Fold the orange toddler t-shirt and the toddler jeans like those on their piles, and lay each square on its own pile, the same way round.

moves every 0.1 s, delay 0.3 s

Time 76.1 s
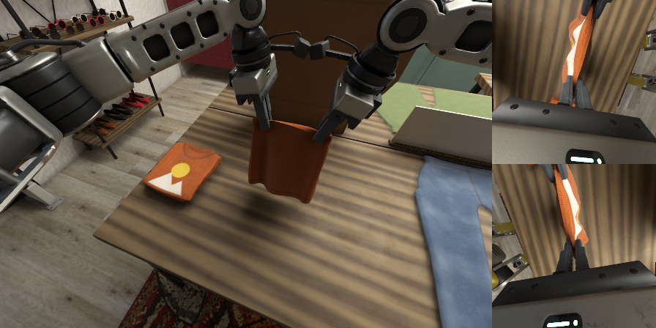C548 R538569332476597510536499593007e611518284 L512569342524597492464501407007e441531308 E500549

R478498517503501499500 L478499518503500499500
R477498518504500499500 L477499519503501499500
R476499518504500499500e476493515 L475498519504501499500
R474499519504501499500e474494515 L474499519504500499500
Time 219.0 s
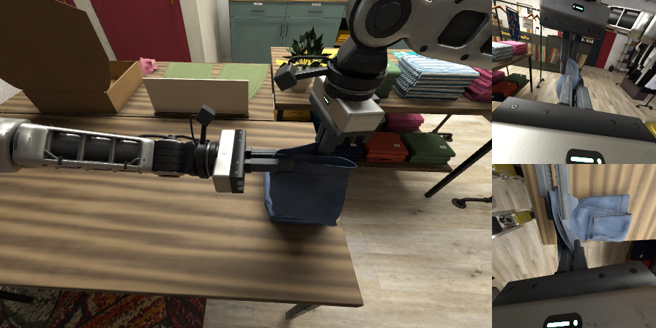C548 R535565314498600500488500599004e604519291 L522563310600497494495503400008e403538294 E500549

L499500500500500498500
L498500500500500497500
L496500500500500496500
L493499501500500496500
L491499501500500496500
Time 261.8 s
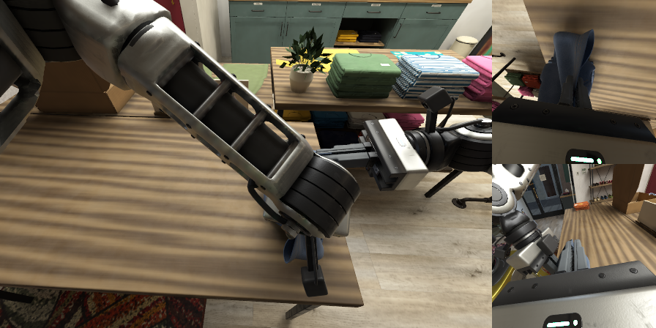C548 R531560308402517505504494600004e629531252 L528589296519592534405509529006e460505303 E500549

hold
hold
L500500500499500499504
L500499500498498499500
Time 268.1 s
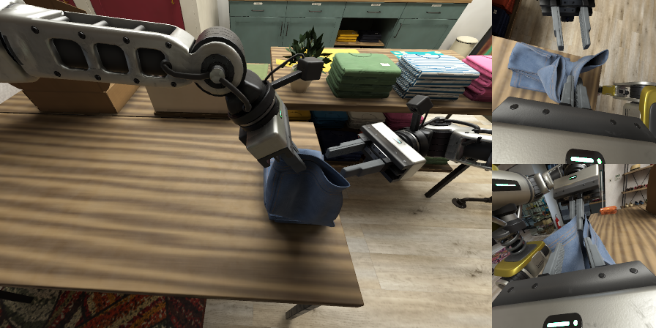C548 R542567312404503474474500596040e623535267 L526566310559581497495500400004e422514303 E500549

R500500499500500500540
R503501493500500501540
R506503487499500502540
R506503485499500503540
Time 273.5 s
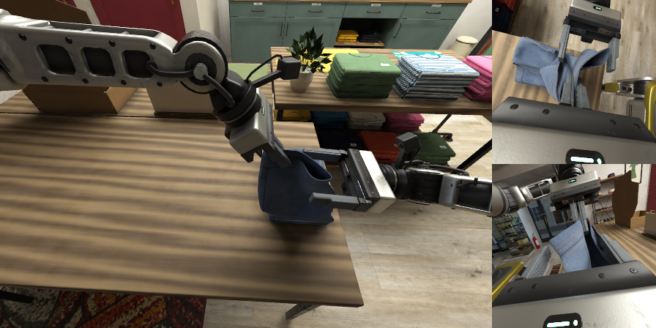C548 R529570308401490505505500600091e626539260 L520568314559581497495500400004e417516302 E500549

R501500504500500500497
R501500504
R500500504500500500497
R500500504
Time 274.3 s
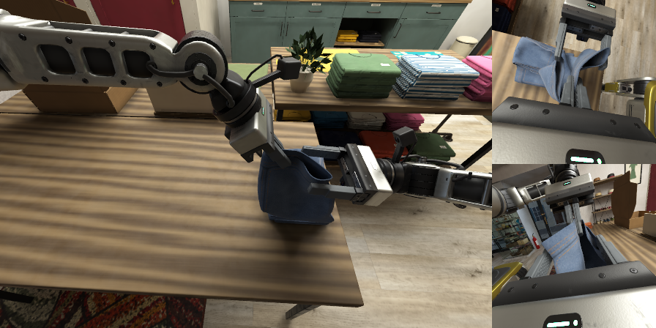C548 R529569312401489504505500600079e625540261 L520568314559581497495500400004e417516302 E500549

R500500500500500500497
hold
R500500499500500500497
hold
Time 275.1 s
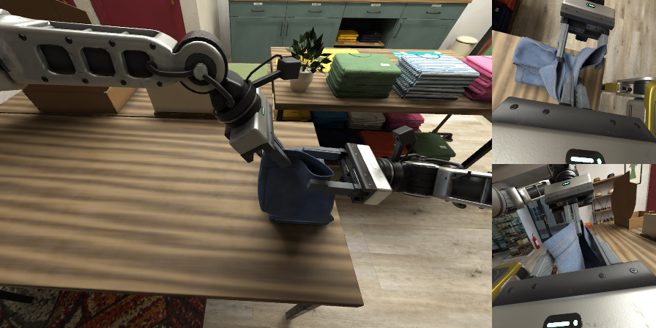C548 R529569312401489504504500600067e625540262 L520568314559581497495500400004e417516302 E500549

R500500500500500500497
hold
R500500500500500500497
hold
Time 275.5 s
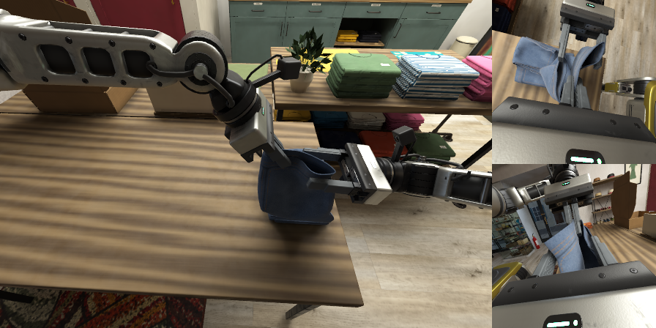C548 R529569312401489504504500600061e625540262 L520568314559581497495500400004e417516302 E500549

R500500500500500500497
R501499500500500500508
R505498498
R509498497
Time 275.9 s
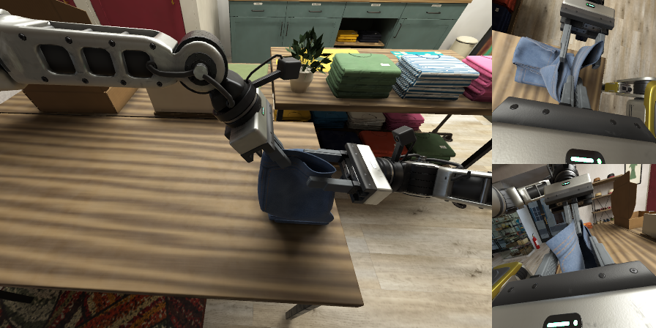C548 R529569312401489504504500600055e625540262 L520568314559581497495500400004e417516302 E500549

R512498497
R515498498500500501500
R520500499500500502500
R523502500500500502500
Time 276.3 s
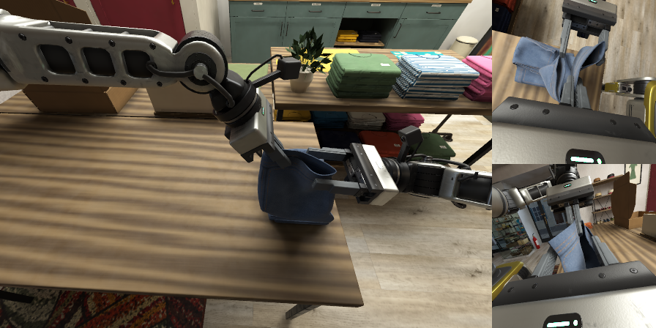C548 R532569311401489504504500600066e625539260 L520568314559581497495500400004e417516302 E500549

R524503501500500502500
R522503502501500503500
R516505503501500504500
R510507505500500505500
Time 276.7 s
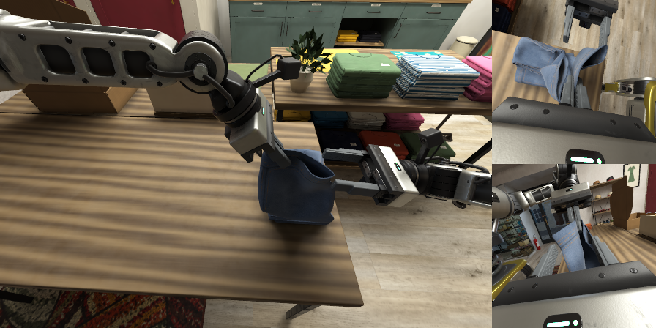C548 R539569311401488505505500600066e627538257 L520568314559581497495500400004e417516302 E500549

R505509508500500506500
R503511511500500507500
R502513513500500507500
R501513514500500506500
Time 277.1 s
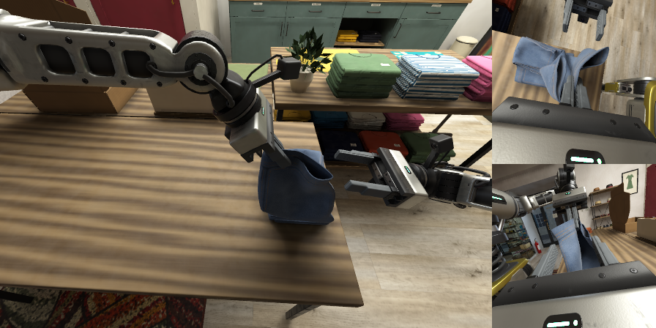C548 R547571313402481504505500600066e627539257 L520568314559581497495500400004e417516302 E500549

R501512513500500505500e489511517
R501509510501500504500
R500505506
hold
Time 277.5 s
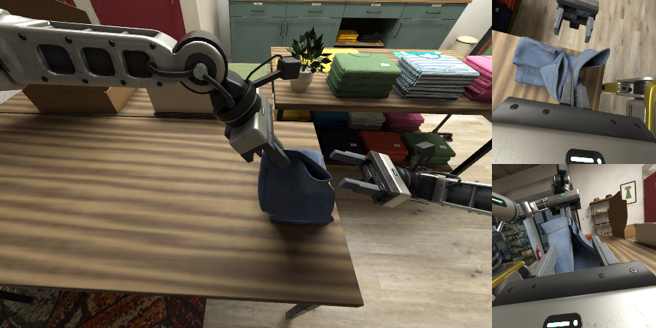C548 R548576318404472504504500600066e622546264 L520568314559581497495500400004e417516302 E500549

hold
hold
hold
hold
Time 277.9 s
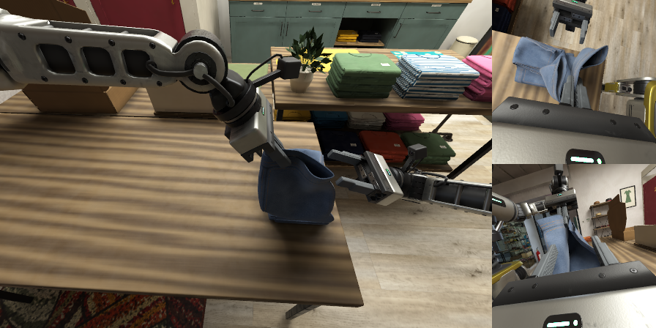C548 R548579320405469504504499600066e620548268 L520568314559581497495500400004e417516302 E500549

hold
hold
hold
R498500500502500500496
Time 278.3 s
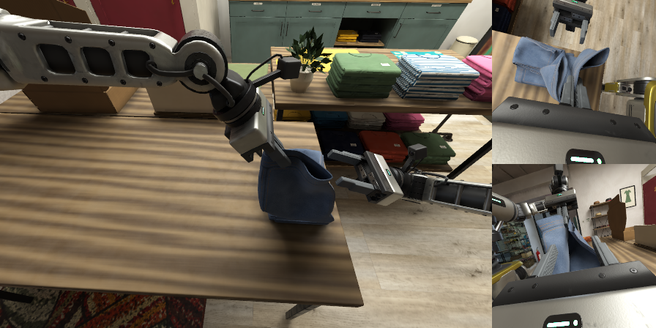C548 R548579320405469504504499600066e620548268 L520568314559581497495500400004e417516302 E500549

R495500501505500501500
R491499502508500501496
R488499501510500501500
R486498501512500501496
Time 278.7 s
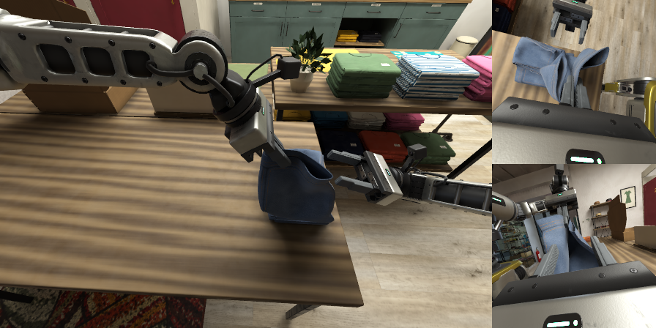C548 R547579320405469503505497600062e620548268 L520568314559581497495500400004e417516302 E500549

R483497501512500501500
R481497501508500501496
R479496501504500500500
R478493501502500500496
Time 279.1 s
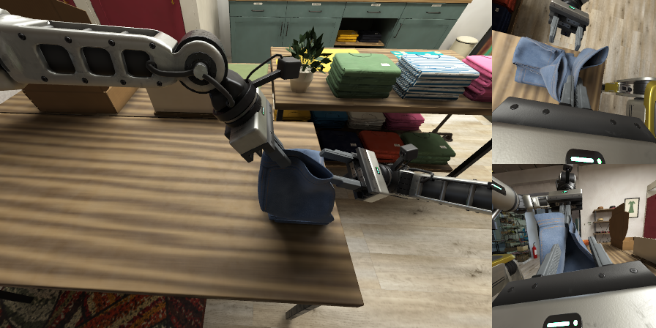C548 R542578321406467498505481598054e617550271 L520568314559581497495500400004e417516302 E500549

R478492501
R480493501500500500496
R484494501
R491496500500500500496
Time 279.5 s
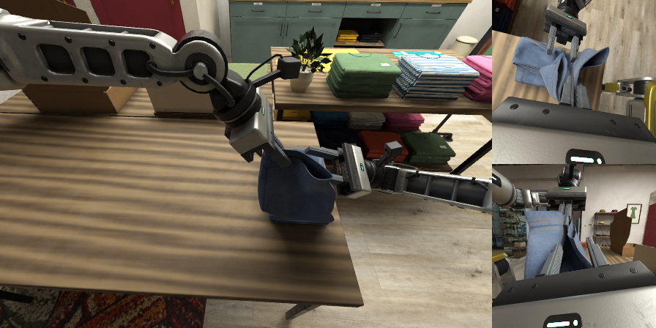C548 R533576322406466496505475597046e615552273 L520568314559581497495500400004e417516302 E500549

hold
R500500500500500500496
hold
R500500500500500500496
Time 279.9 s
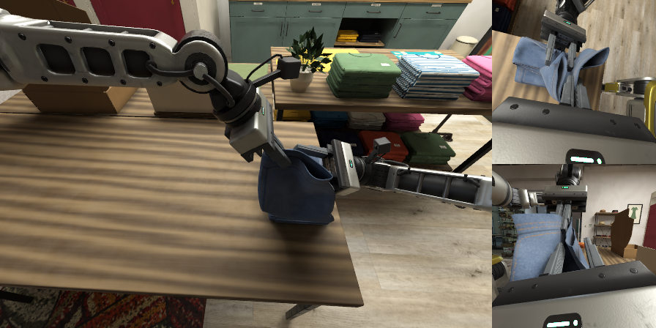C548 R527574322406466496505475597038e614552275 L520568314559581497495500400004e417516302 E500549

hold
R500500500500500500496
hold
R500500500500500500496
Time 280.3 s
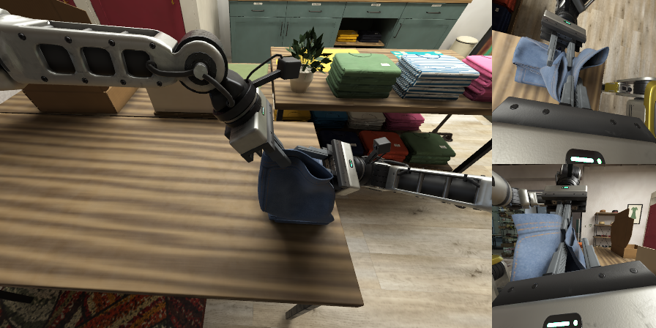C548 R527574322406466496505475597030e614552275 L520568314559581497495500400004e417516302 E500549

hold
R500500500500500500496
hold
R500500500500500500496
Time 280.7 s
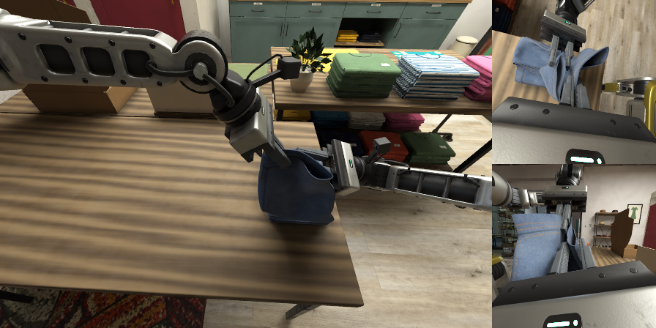C548 R527574322406466496505475597022e614552275 L520568314559581497495500400004e417516302 E500549

hold
R500500500500500500496
hold
R500500500500500500497
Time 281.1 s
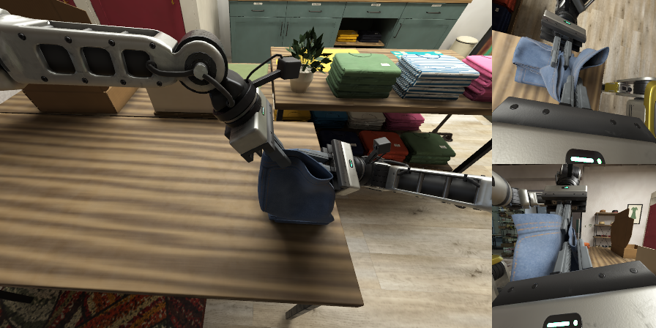C548 R527574322406466496505475597014e614552275 L520568314559581497495500400004e417516302 E500549

hold
R500500500500500500497
hold
hold
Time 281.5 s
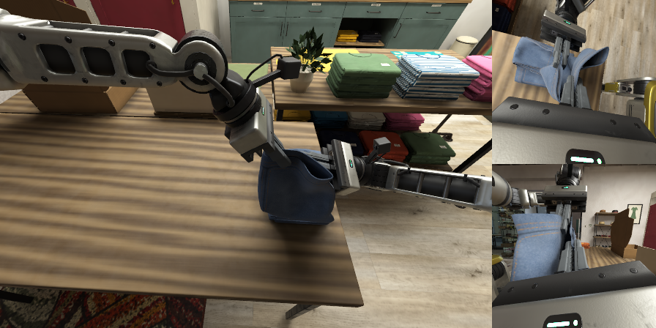C548 R527574322406466496505475597004e614552275 L520568314559581497495500400004e417516302 E500549

R500500500500500500506
hold
hold
hold
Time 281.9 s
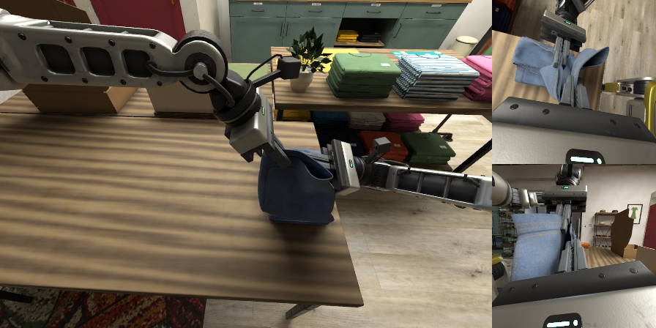C548 R527574322406466496505475597004e614552275 L520568314559581497495500400004e417516302 E500549

hold
R503497500498501498500 L501499500
R506494500496501495500 L501498500
R508492499494501494500 L502498500
R508491499494501494500 L502498500
R508491500494501494500 L503498500
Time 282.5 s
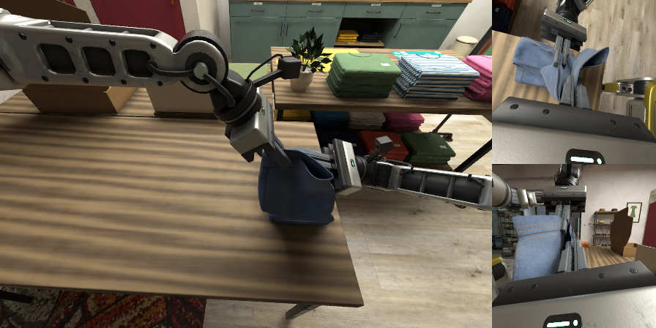C548 R528573322405468497505477597004e614551274 L521568314559581497495500400004e417516302 E500549

R508491500494501493500e509482493 L503498500
R508491500493501492500 L504499500
R508490499492501492500 L504499500
R509490499492500492500 L505498500
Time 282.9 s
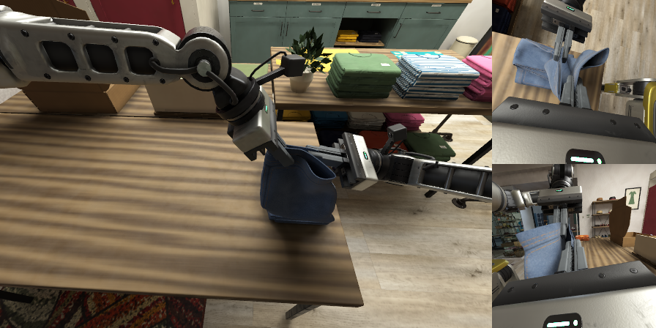C548 R531569322403477501505486599004e619545270 L522567314559581497495500400004e418516302 E500549

R509489499493500492500 L506498501
R509490498493500491500 L506498502
R508490497492500491500 L506499502
R506492498491500493500 L504499503
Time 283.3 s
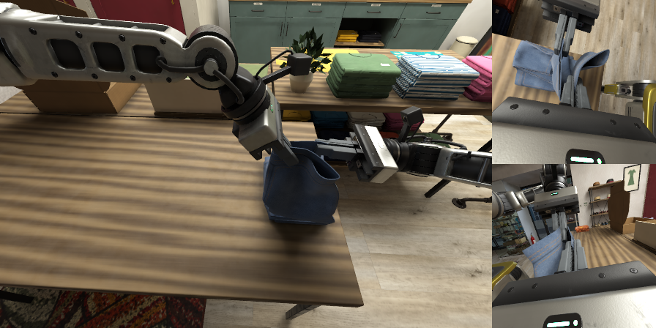C548 R535565321401490504504496600004e623538266 L524567314559581497495500400004e420516303 E500549

R503496500491499494500 L502499504498500500500
R501499503490499497500 L501500507496500500500
R501501506489500500500 L501502509494499500500
R501503510488500501500 L501503511493499500500
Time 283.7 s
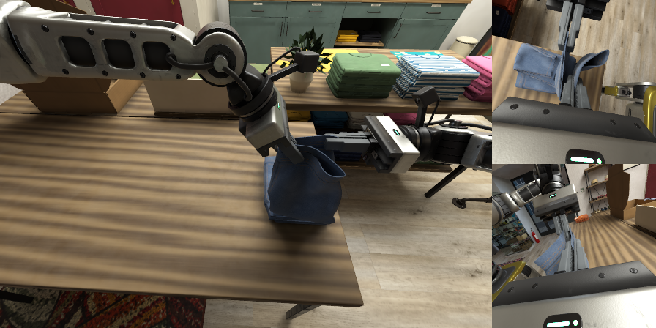C548 R538561321400502505505508600004e626532261 L526566315559581496495500400004e423515304 E500549

R501505514488500501500 L501504514494500500500
R501506517489500501500 L500505517494500500500
R501507519489500501500 L501506518494500500500
R501509521490501501500 L501507518494500500500
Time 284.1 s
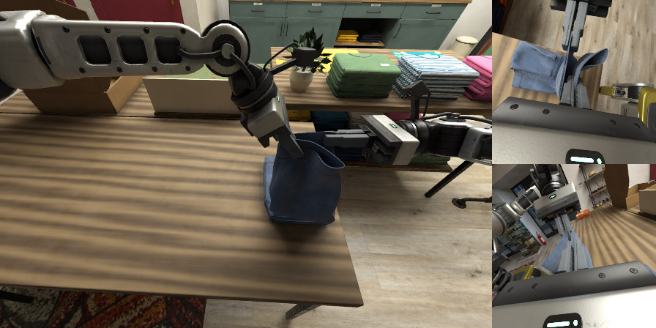C548 R538562324400504503504525597004e625531263 L526567319559580490495491401004e424519305 E500549

R501510521490501501500 L501507519495500500500
R501510521491500501500 L501506519495499500500
R501510522492500501500 L501506519495499500500
R501511521492500500500 L500507518496500501500
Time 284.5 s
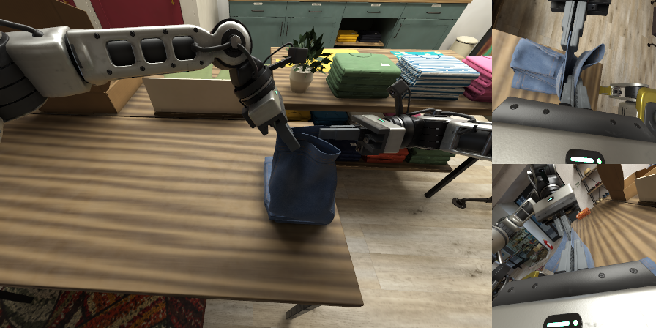C548 R539565332400503503504540592004e622533270 L527570327559579482495482402004e429524306 E500549

R501510518493501500500 L500506516496500501500
R500506511 L501503509
R500502504 L500501503
R500500500500500500500
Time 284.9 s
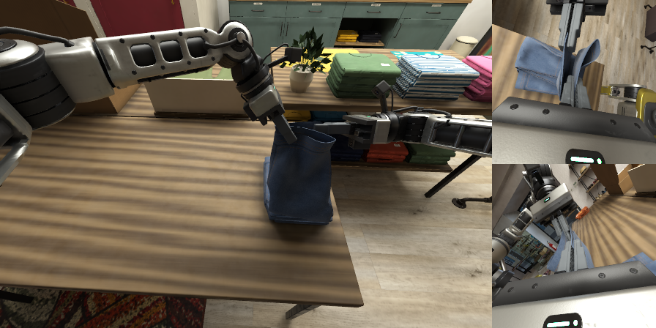C548 R539570341400503502504551586004e616536278 L527573335558578477495475403004e434527307 E500549

hold
hold
hold
hold
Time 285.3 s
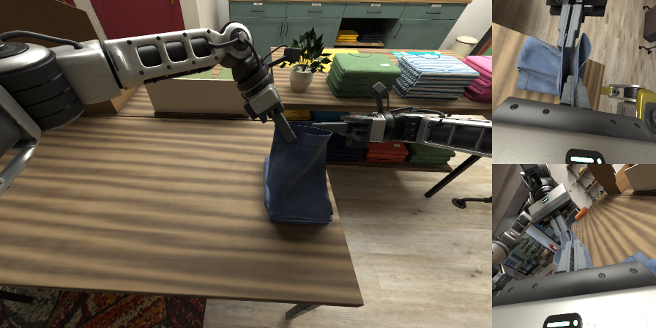C548 R539571343400503503504552585004e614537280 L527573336558578476495474404004e437528308 E500549

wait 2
R501504505496500500500 L500503505
R501508511492500500500 L501507510
R501511514490501499500 L501511513
R501513514489502499500 L500512514501500500500
R501514514488502499500 L500513514
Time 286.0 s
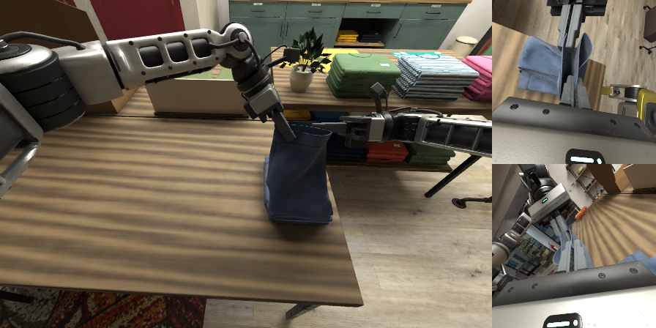C548 R539572345400503503504556583004e613537281 L527574338558578476495474404004e437529308 E500549

R501516515487501499500 L500514515
R501517515487501499500 L501516514
R501518515487502499500 L501516514501500500500
R501518513486503497500 L500517513503500500500
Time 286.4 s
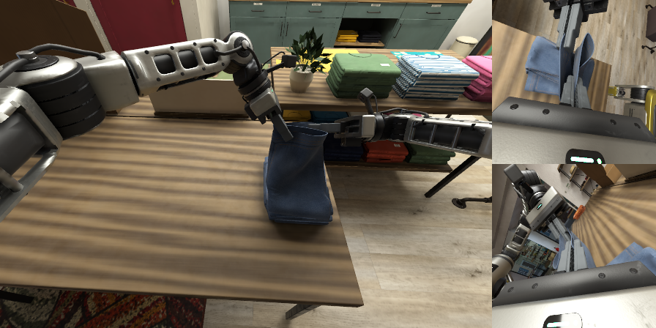C548 R540578351400505504506569572004e608540286 L528580344558578477495475403004e442532308 E500549

R501518512486504495500e488503509 L500517512504499499500
R501519511487504495500e488502507 L500517511505499499500
R501518511488504495500 L500517511505500500500
R501518509488504495500 L500516510505500500500
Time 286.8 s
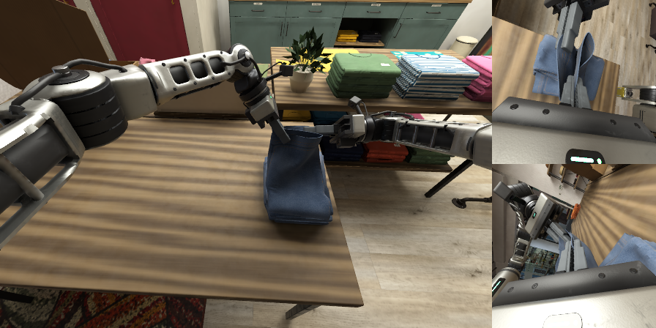C548 R540586357401509506511582556004e601544291 L528587350558579479495477403004e448536308 E500549

R501517507489504495500 L500516508504499500500
R501516506490503496500 L500514507503499500500
R501513505492503497500 L499511505503500500500
R501508503495502498500 L499507503
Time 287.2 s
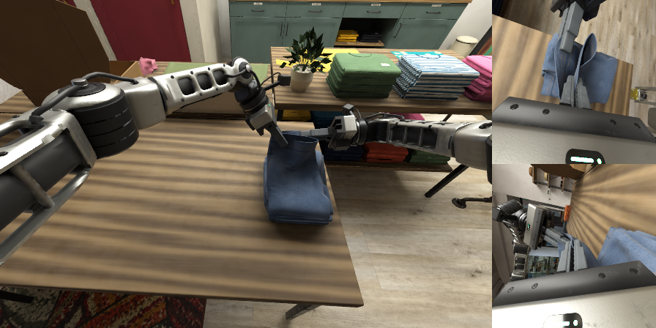C548 R540592361402516508518589542004e596545295 L528593354559579483494483402004e451539307 E500549

hold
hold
hold
hold
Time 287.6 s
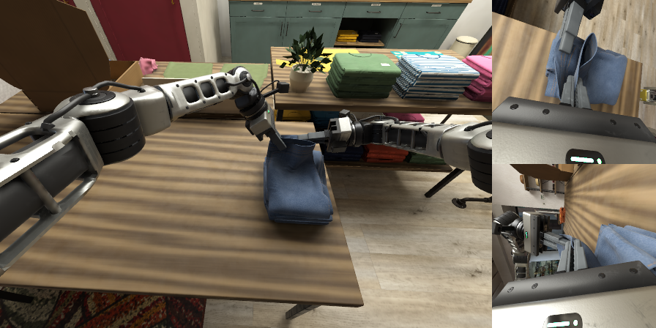C548 R540598363403522510524592530004e592548296 L528599356559580487495487401004e453542307 E500549

R502502500499501499500 L500501501501500500500
R502505501497502498500 L500504502502500500500
R502508502495503497500 L500507503503499500500
R502510502494503496500 L499509503504499500500
R502511502494503496500 L499510503504500500500
R503512502494503496500 L499510504504500500500
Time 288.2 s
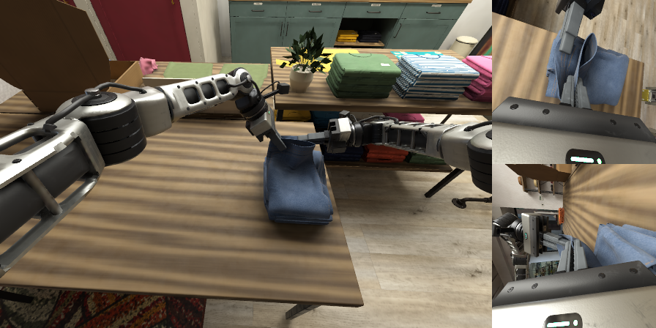C548 R540599363403524510526593528004e592548296 L528600356559580488494489401004e453542306 E500549

R503512502494504495500 L499510504504499500500
R503511502494504495500 L499509504504499500500
R503509502495503496500 L498507503504500500500
R502508501496502497500 L498506503503500500500
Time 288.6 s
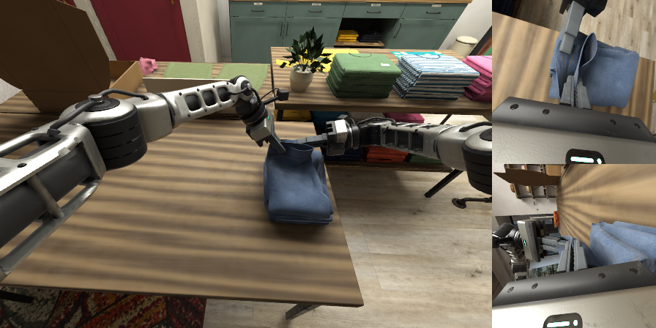C548 R540604364405530512531593518004e591548297 L529604357559580492494494400004e453544306 E500549

R502505500 L498504502
hold
hold
hold
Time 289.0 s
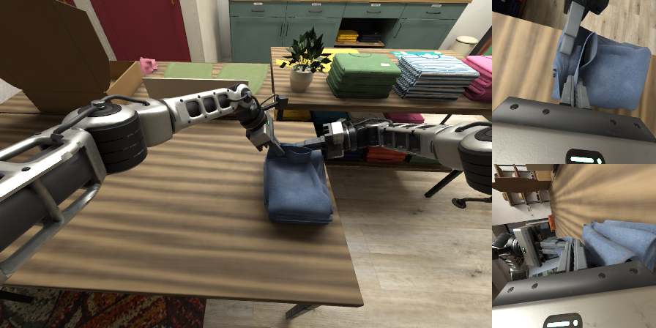C548 R540607364407535513537593509004e590548297 L529608359559581496494499400004e453546306 E500549

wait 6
L499498501501499500520
L499499502502499500500
L499499502503500500500
R500500500 L500498502503500500500
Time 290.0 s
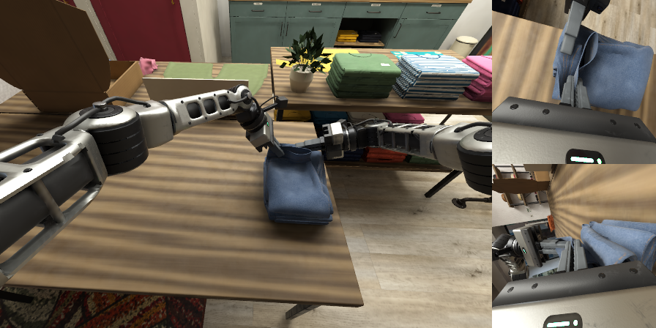C548 R540608364408536513537592509004e590548297 L529608359559581496494500400005e453546305 E500549

L500497504505500499500
L500495505506500499500
L498493506507500500500
L497491508508500500500
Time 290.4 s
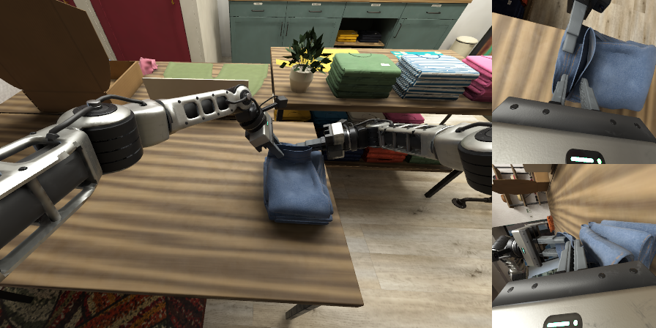C548 R541608364408536513538592509004e590548297 L528607360559581500495504400024e451546306 E500549

L498490509508500499500
L498488509508500499500
L497487509508500500500
L496487509507500500500
